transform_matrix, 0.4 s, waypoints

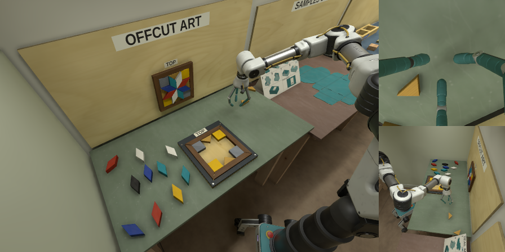R 376 -602 80, 1 -12 -99, 92 -39 6, 39, tips 0 -27 199, 23 13 200, -22 13 200. Base. Camera 452 277 788, 17 -66 -73, -98 -20 -5
matrix: 0.397 0.918 0.015 0.376 0.912 -0.392 -0.119 -0.602 -0.103 0.061 -0.993 0.080; gripper: 0.039; thumb: 0.000 -0.027 0.199; index: 0.023 0.013 0.200; middle: -0.022 0.013 0.200
base: 0.000 0.000 0.000

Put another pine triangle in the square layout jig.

matrix: 0.599 0.801 0.001 0.328 0.800 -0.599 -0.017 -0.694 -0.013 0.011 -1.000 0.059; thumb: 0.000 -0.026 0.199; index: 0.022 0.013 0.200
